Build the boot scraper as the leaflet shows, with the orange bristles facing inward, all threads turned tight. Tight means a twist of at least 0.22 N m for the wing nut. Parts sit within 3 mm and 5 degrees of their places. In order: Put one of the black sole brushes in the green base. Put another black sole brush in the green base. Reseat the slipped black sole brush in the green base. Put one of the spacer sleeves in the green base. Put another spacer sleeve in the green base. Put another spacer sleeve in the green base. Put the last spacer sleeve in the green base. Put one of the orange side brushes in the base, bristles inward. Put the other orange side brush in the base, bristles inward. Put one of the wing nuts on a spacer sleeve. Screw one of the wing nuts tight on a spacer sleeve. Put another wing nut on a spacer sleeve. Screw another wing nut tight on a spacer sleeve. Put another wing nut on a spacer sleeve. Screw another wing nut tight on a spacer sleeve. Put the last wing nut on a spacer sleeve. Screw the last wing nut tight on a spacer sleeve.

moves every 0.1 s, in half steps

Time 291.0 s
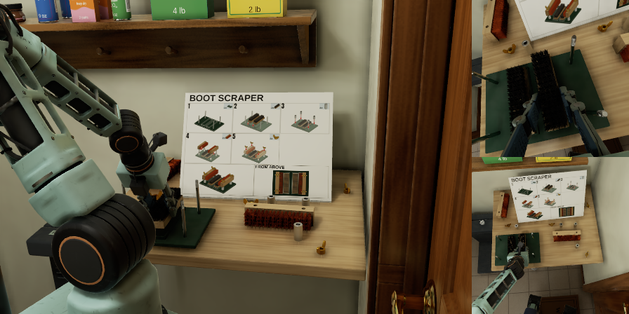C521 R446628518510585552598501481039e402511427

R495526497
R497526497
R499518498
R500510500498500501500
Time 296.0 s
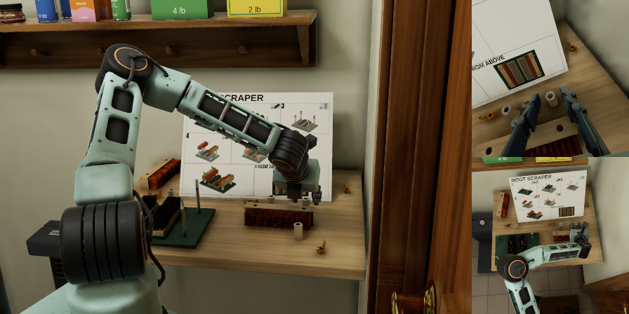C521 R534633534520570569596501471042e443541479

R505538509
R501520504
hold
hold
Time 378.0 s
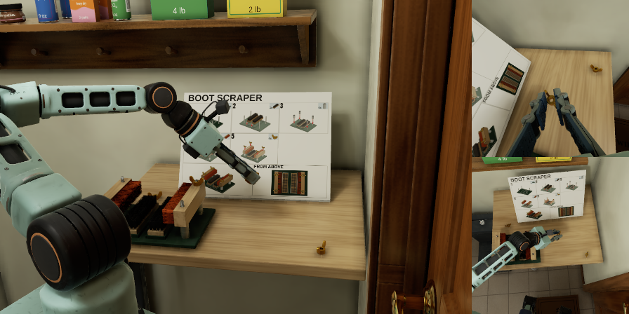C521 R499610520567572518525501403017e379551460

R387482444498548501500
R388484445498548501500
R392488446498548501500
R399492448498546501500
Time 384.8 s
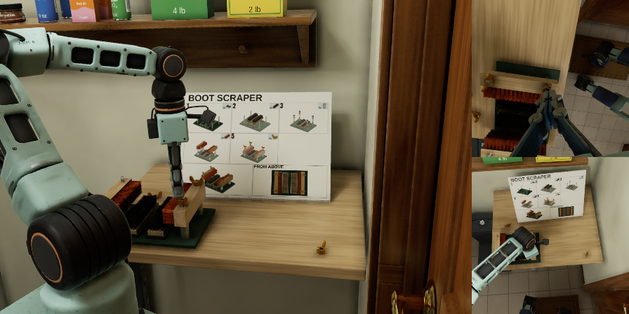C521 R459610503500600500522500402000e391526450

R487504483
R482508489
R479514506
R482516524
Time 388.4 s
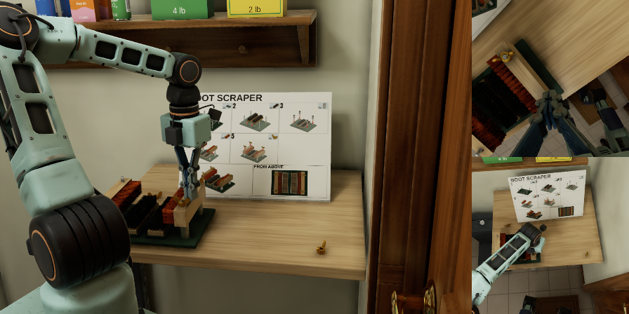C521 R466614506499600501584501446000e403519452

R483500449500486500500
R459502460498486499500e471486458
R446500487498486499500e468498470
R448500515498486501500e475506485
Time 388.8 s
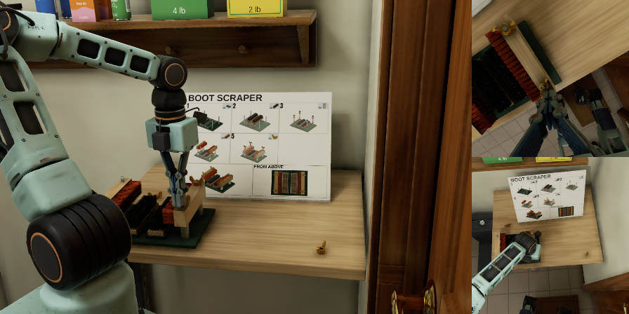C521 R458614501500600500589500454000e398515444

R459502537499486502500e492512509
R482502553500488500500
R515500552500488500500
R538500543501486502500
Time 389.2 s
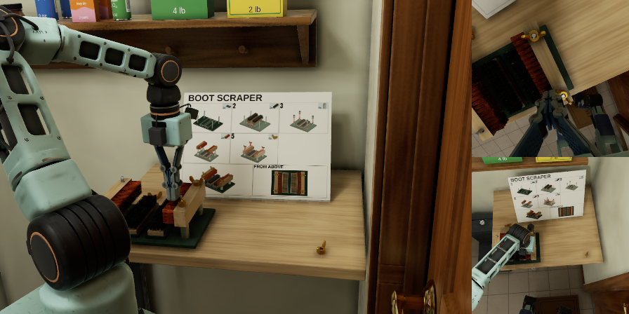C521 R457614511500600499593500464000e398519448

R553500516501486502500
R552500487502488499500
R541500463502488499500
R520500448502488499500
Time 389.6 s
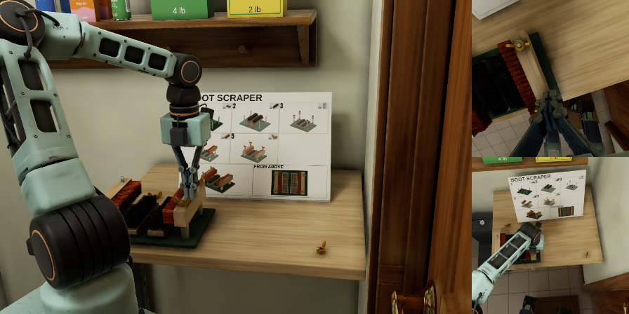C521 R466614508499600500596501472000e405517451

R489500449502486499500
R468498455500488500500
R473488472498492499500
R489480497
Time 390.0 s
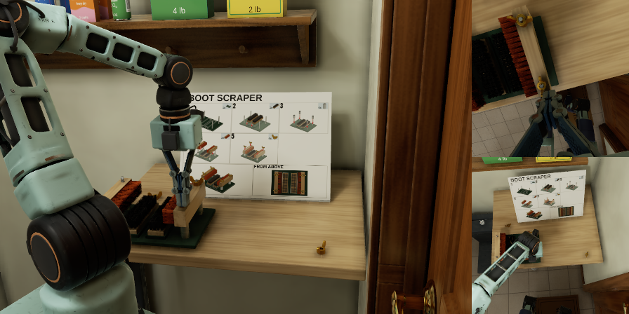C521 R462613499500600500598500480000e403512442

R491484526
R490492545500500500540
R493496533500500500540
R497498511501500502540
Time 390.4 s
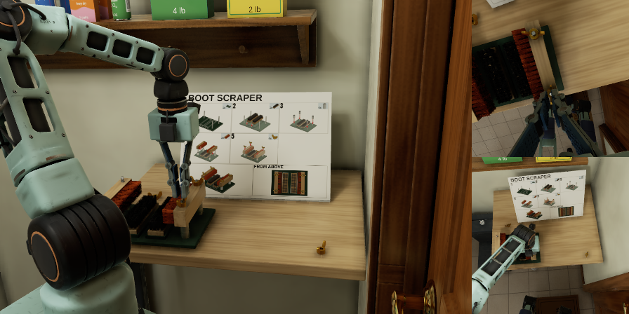C521 R460611506500600500598500480014e403514445

R500510500501500502536
R500524500
R500528500
R502522499500500500464e493510510
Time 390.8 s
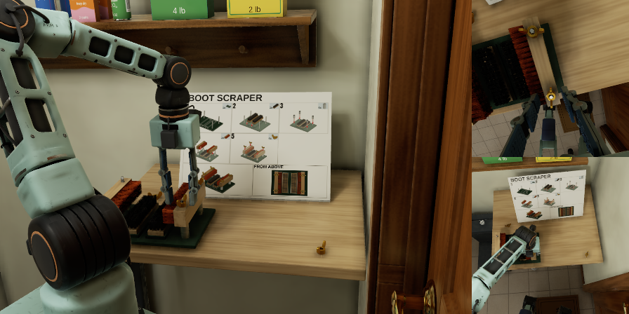C521 R460615506499600500598501480044e403515447

R500514500
R498508501
hold
hold
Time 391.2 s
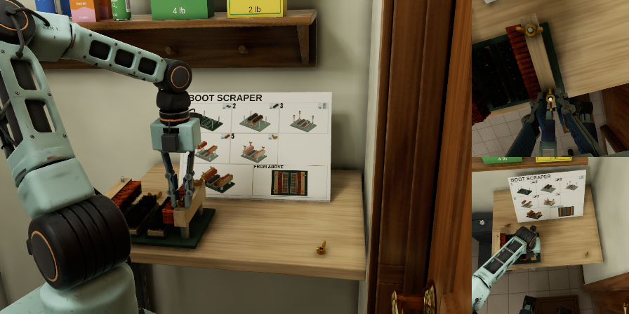C521 R461617506500600500598500480017e403516448

hold
R498500499500542500500
R498500499500586500500
R498500499500600500500
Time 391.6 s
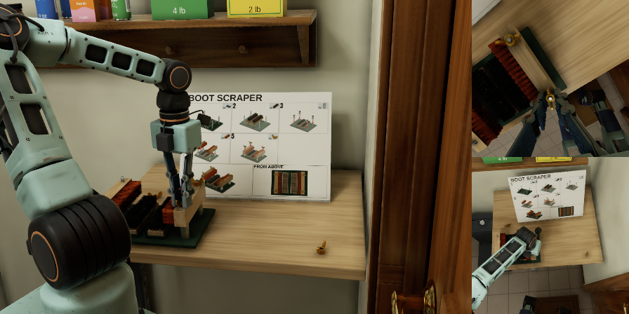C521 R461617506499600500582501443016e400519449

R498500501500602500500
R498500501500602500500
R498500501500602500500e468548524
R498500501498600501500
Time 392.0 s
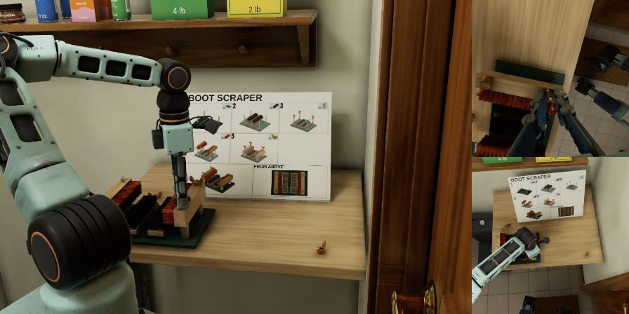C521 R460617506500600500519500402016e392528454

R499500502498598501500
R499500502500588500500
R499500502500572500500
R499500502500564500500
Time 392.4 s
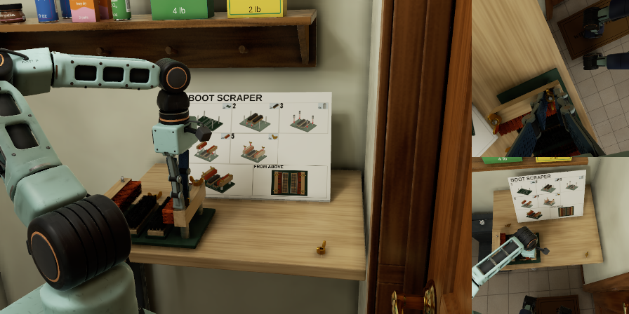C521 R460617506500600500459500409016e388536458

R499500502500564500500
R499500502500566500500e489532514
R500500500500564500500
R502500499500550500500
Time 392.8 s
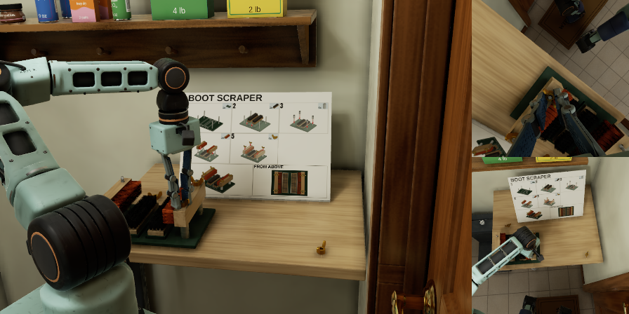C521 R460617506500600500423500437017e386542460

R502500499500532500500
R500500500500524500500
R500500500500522500500
R500500500500522500500
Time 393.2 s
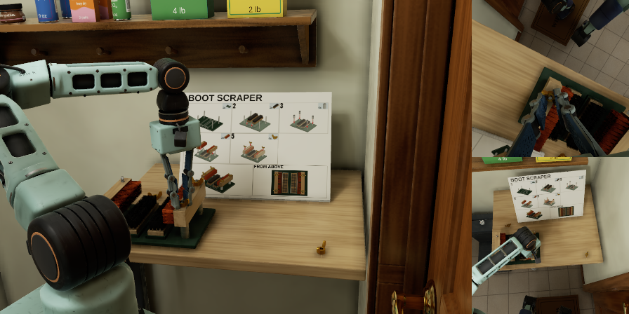C521 R460617506500600500413500451017e385543461

R500500500500500500500
hold
hold
hold
hold
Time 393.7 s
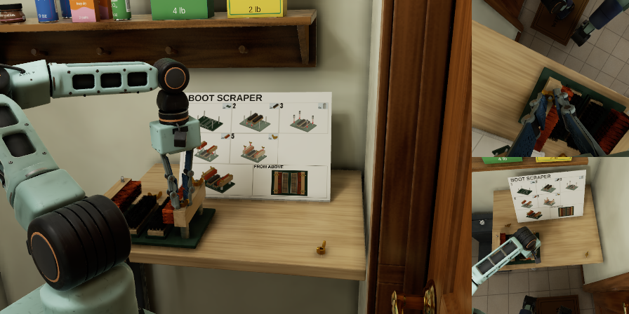C521 R460617506500600500414500450017e385543461

R500500500500498500529
hold
hold
hold
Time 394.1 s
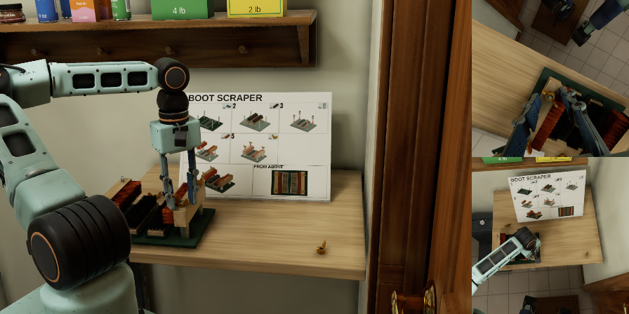C521 R460617506500600500414500449046e385543460

hold
hold
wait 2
R500464500500504500500
R508434498500510500497
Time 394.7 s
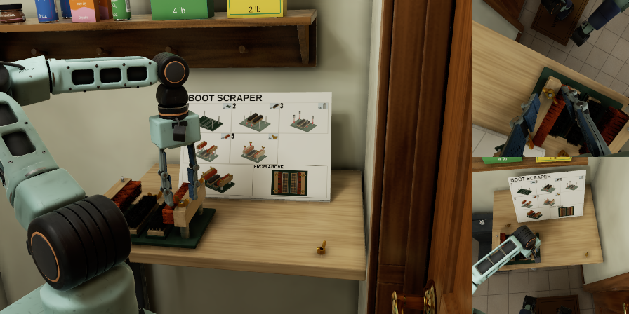C521 R460611506500600500413500451046e385542460

R549450490500526500500
R592488481500544500500
R614512477500550500500e574514561
R617524474500550500500e581520564
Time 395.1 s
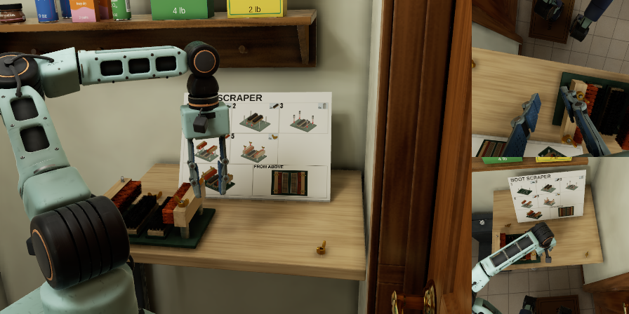C521 R477608502500600500403500476043e397541468

R615530474500548500500e586522558
R614532475500546500500
R614532475499546498497
R614532475499546498500
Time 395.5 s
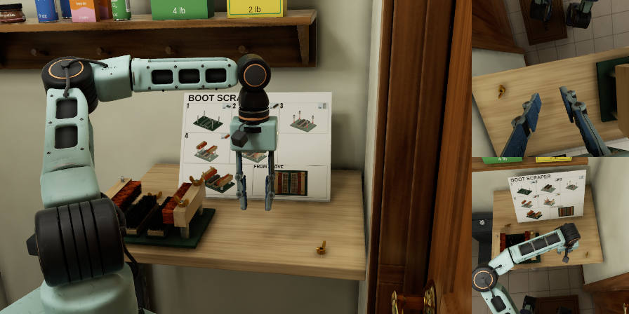C521 R503615497499600500401499512041e417546479

R614534475501546498500
R612534477501546498500e599532525
R604534478499544498500e594540520
R591536482499540498500
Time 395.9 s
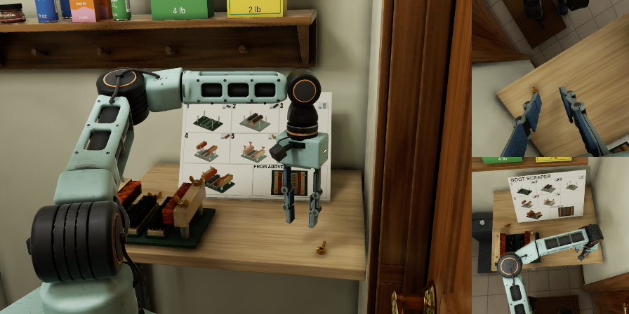C521 R530624491499600499413499549040e440553485

R565534487501530498500
R536530494501518498500
R514518498501510498500
hold
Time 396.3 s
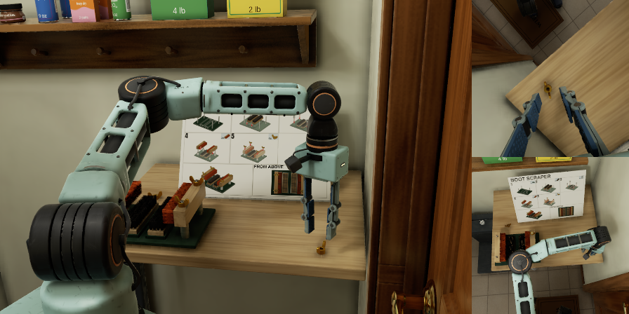C521 R537629489499600500420499560040e450557486

hold
R500500500
R502504499
R503526497
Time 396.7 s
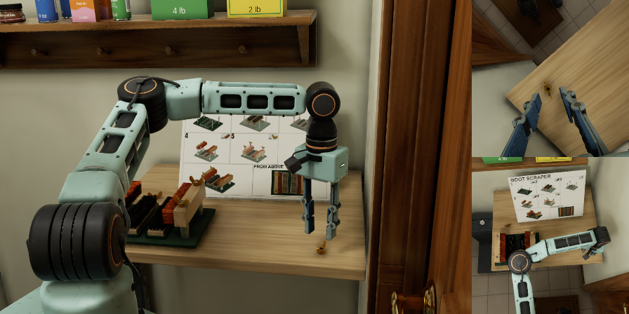C521 R537630489500600500420500560040e449557486

R503546495
R503548495
R501536498
R500520500
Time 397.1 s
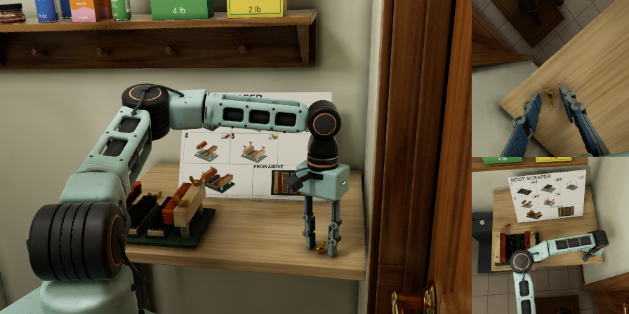C521 R537639488500600500420500560040e450561487

R500506500
hold
R500500500499500498468
hold
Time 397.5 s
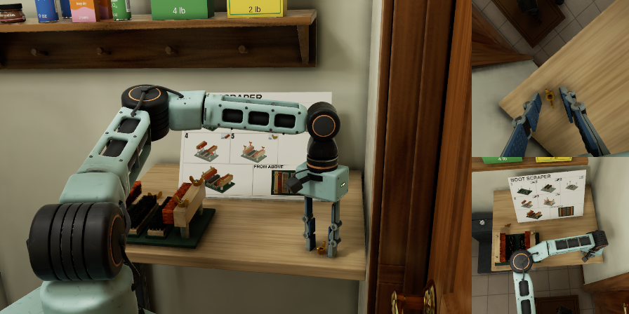C521 R537640488501600500420500560037e450561487

R500500500500500500500
R500500500
hold
hold
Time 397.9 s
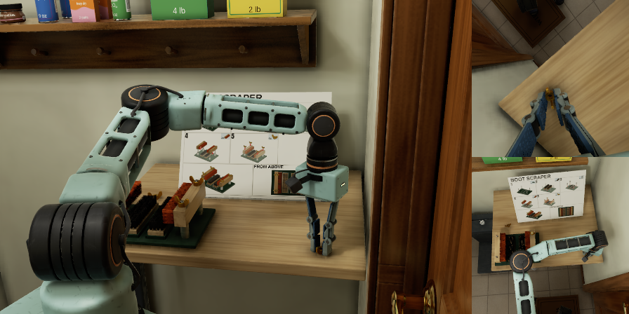C521 R537640488500600500420500560016e450561487

hold
hold
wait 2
R500458500500490500500e499484496
R500414500500478500500e499462490
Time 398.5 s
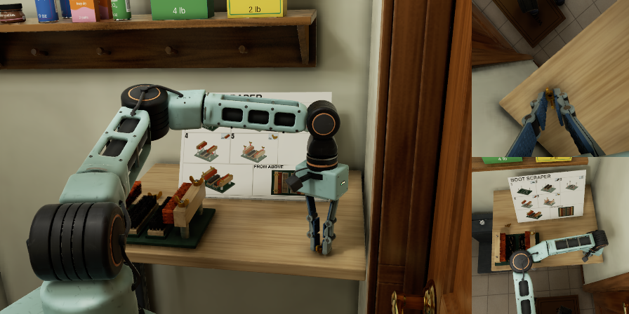C521 R537637488500600500418500557016e450560487

R500386500500458500500
R498380501498438501500
R487380506499422502500
R475398514501416502500
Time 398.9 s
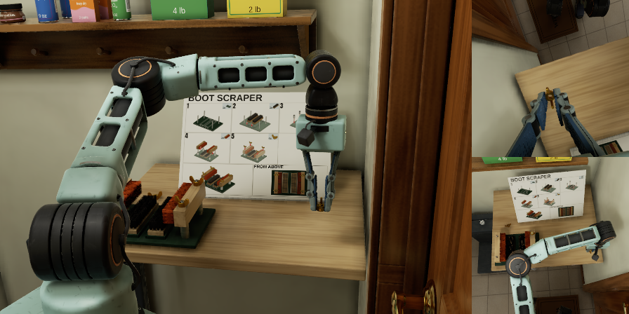C521 R537614489501600500403501524016e449545481

R459426523500414500500e466450477
R442450530498412501500
R430474537498412501500
R425488541500412500500
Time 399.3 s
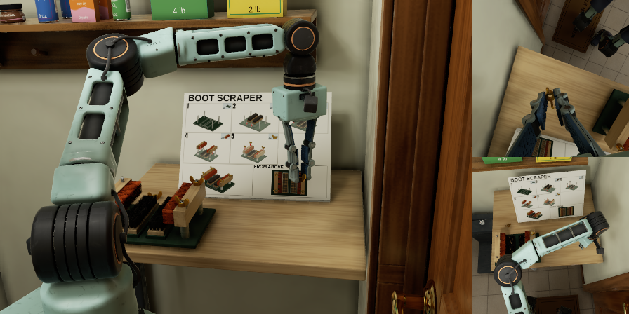C521 R524598495500600500413500452016e439535476

R419500543501412502500
R415504544501412502500
R413508544500412500500e439480476
R413506544500412500500
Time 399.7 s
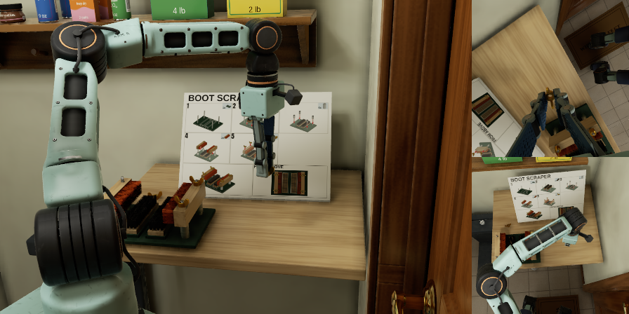C521 R506599505500600500462500408016e425529471

R412508542498412501500
R411506539499412502500
R409506531501410502500
R409506523501412502500
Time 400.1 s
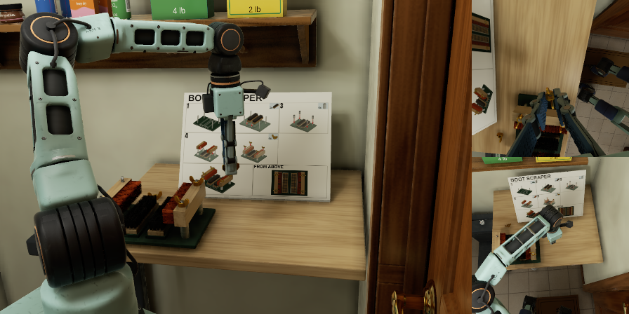C521 R489600512500600499520499402016e414524463

R409506516500414500500
R408506513500412500500e461474453
R406506505501412502500e466474449
R404506501501412502500
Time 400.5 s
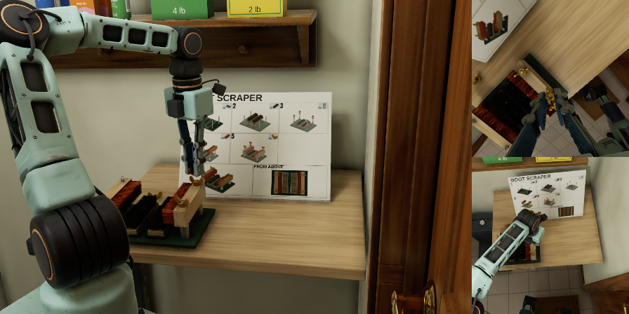C521 R465602516500600500582500443016e406518453

R403506497501412502500
R405506495498412501500
R403506495498412501500
R403506495501412502500
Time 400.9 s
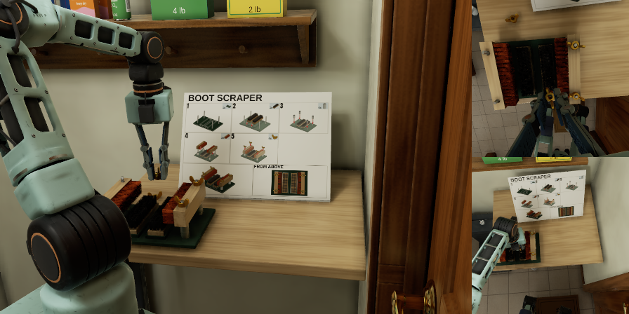C521 R444603515501600499600499507016e402511441

R404506493501414502500
R407508494501414502500
R413512496501418502500
R424516495499426502500e485500486
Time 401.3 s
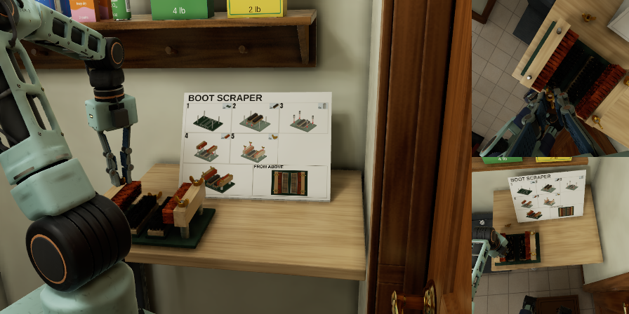C521 R423605514500600500574500567016e403507433

R449520496498442501500e474510495
R468524499500460500500e482510501
R487516500501480502500
hold
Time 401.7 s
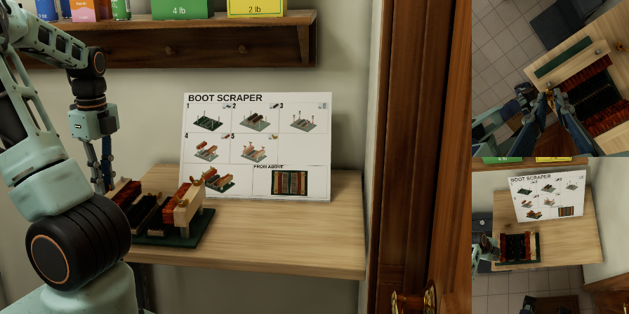C521 R415609513500600500550500587016e399509432

hold
R488508508
R475516516499500498500
R481520514
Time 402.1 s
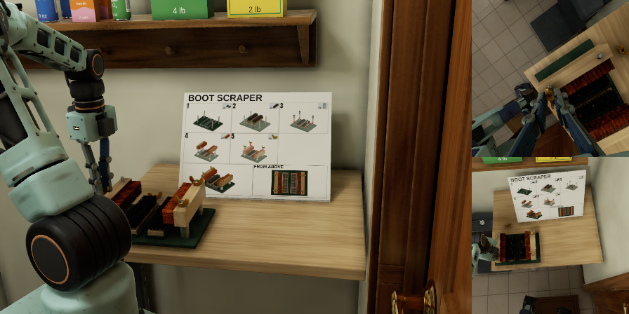C521 R413611515500600499549500587016e398510434

R493518506
R500516500
R501516498500506500500
R500512500500534500500
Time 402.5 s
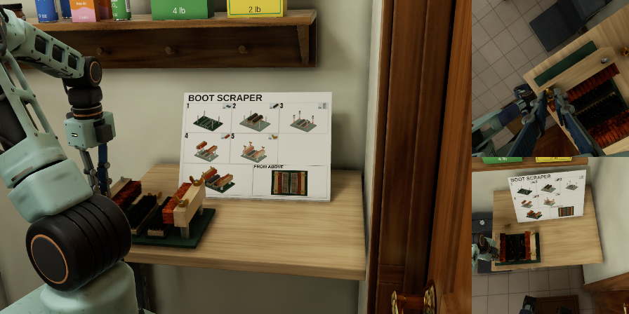C521 R412615515501600500551500586016e396512435

R499504498498562501500
R499504498498572501500
R499504498500570500500
R500504500500562500500
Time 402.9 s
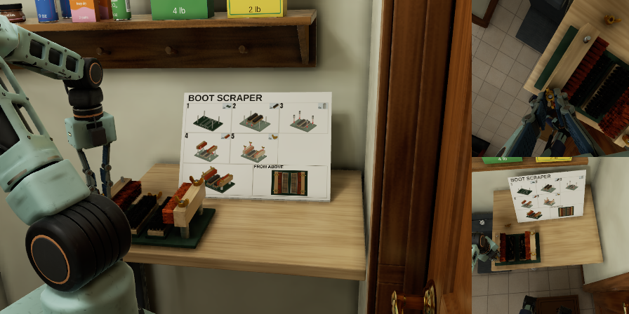C521 R412615515500600500585500553016e392515435

R500504500500548500500e476518503
R500504500500528500500
hold
hold
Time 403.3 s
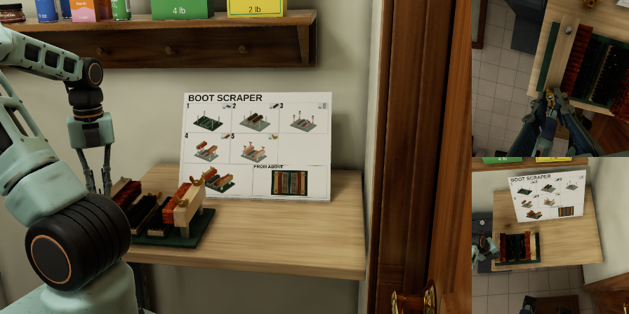C521 R411615515500600500595500532016e389517436

R500500500
hold
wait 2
R500500500500500500510
hold
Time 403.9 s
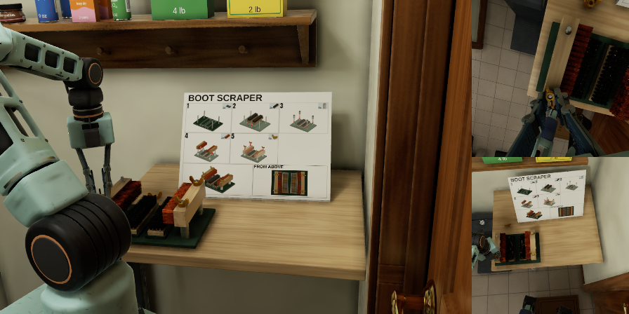C521 R411615515500600500595500532021e389517436

hold
hold
hold
R501492502
R501480502
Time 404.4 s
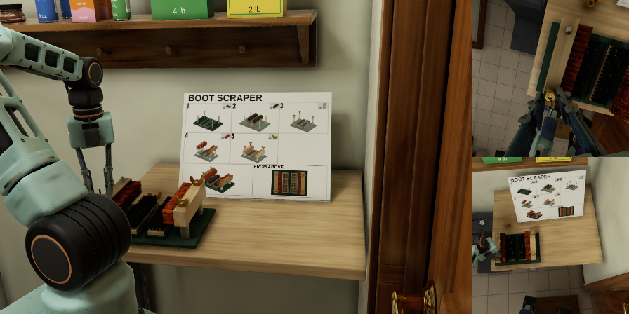C521 R411615515500600500595500532026e389517435

R500474500499500498500
R500474500499500498474
R510484507
R525498515
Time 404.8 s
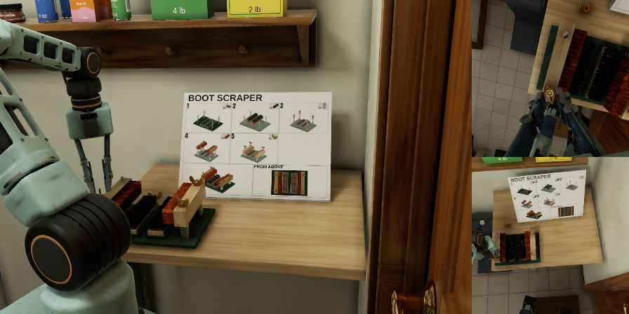C521 R412610516501600500595499532023e390516435

R531508514
R526510505
R517512487
R504516472
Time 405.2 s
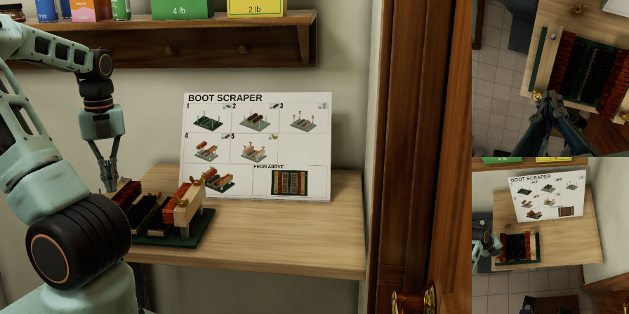C521 R418611517501600499595500532000e392516437

R485512463500492500500
R468504462500482500500
R456500478500478500500
R444500496498476501500
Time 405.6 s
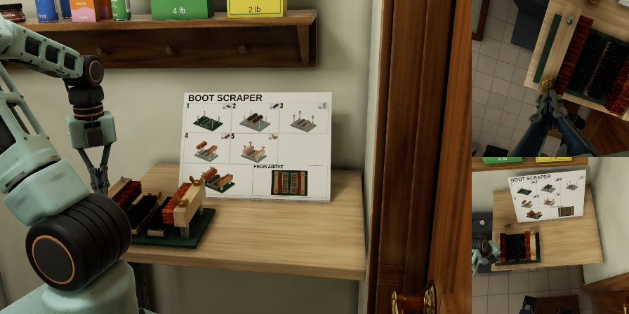C521 R412613510500600500591500542000e391513430

R454502526498476501500
R472502548500476500500
R497500555501476502500
R525500549501476502500e511516545
